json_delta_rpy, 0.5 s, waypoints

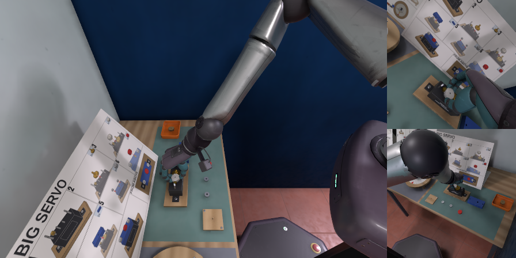R 522 164 72, 0 0 -100, 71 70 0, 20, tips 15 30 124, 24 65 125, 7 64 125, -10 43 56, -22 42 51. Base. Camera 257 384 616, 46 -57 -69, -79 -61 -3

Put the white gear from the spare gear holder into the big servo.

{"arm": {"position": {"x": 0.3, "y": 0.2, "z": -1.0}, "grip": 0.25, "thumb": {"thumb_x": -0.1, "thumb_y": -3.7, "thumb_z": 0.1}, "index": {"index_x": -0.1, "index_y": 3.1, "index_z": 0.1}, "middle": {"middle_x": 0.0, "middle_y": 3.2, "middle_z": 0.2}, "ring": {"ring_x": 0.2, "ring_y": -0.2, "ring_z": 0.1}, "little": {"little_x": 0.8, "little_y": -0.8, "little_z": 0.4}}, "base": {"forward": -0.1, "left": 0.0, "turn_left": 0.0}}
